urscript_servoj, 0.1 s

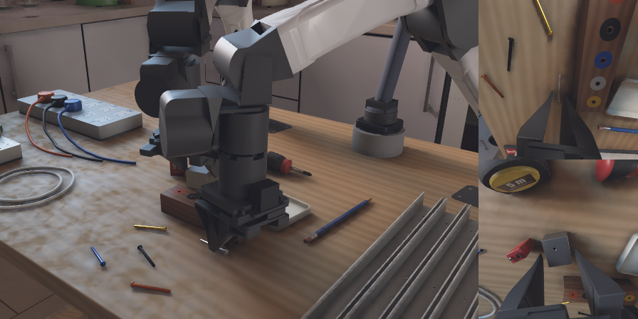R joints 31 35 80 69 90 7, 366 -107 33, -5 -3 -100, -41 91 -1, 57. L joints 25 43 70 66 91 113, 472 66 16, 4 1 -100, -100 4 -4, 19. Camera 834 503 377, -62 -68 -39, -74 67 0
servoj([0.5484, 0.6102, 1.3898, 1.2004, 1.5750, 0.1300]) # right
rq_move(61) # right
servoj([0.4401, 0.7442, 1.2201, 1.1485, 1.5938, 1.9753]) # left
rq_move(190) # left

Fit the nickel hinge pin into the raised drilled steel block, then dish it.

servoj([0.5493, 0.6121, 1.3994, 1.1897, 1.5750, 0.1351]) # right
rq_move(71) # right
servoj([0.4408, 0.7465, 1.2310, 1.1354, 1.5937, 1.9761]) # left
